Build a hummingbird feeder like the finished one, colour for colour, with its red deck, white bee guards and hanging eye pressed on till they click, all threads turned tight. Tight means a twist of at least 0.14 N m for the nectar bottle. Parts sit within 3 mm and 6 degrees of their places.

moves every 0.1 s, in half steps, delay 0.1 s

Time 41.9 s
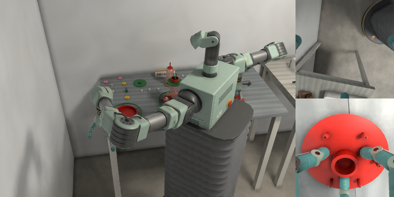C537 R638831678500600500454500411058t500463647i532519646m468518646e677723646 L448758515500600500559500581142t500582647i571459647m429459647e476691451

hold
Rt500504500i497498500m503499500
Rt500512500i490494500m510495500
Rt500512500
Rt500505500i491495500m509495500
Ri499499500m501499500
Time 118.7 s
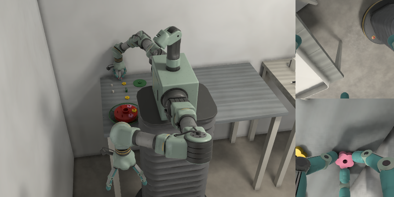C537 R441833753499600505493494600027t500478646i519511646m482510647e486735712 L472758458500600500485500599142t500582647i571459647m429459647e537691433

R501490498i497498499
R501482498
R503468490500506500500
R508452473499512502500t500502499i497498499m503498499
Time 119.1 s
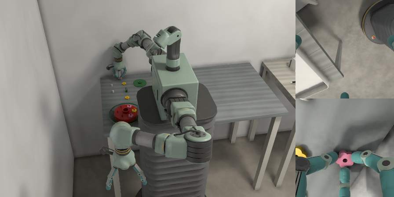C537 R440832752499600506493494600023t500479646i517510646m485509645e487734713 L472758458500600500485500599142t500582647i571459647m429459647e537691433

R512446446497524500500t500502500
R513448414494534501500t500501501i500500501m500500502
R513460386493542499500t500502501i498499501m501499501
R507470367492546501500t500503501m502499501
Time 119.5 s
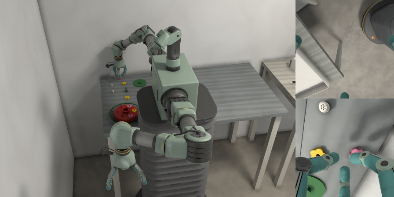C537 R442825743500600504507496600019t500481646i516509646m486508646e493727715 L472758458500600500485500599142t500582647i571459647m429459647e537691433

R498476356493548499500t500504500i497498500m504498500
R489480355493550499500t500505500i496498500
R477482353496550499500t500505500m504498500
R470484355497550500500t500505500i497498500m504498500
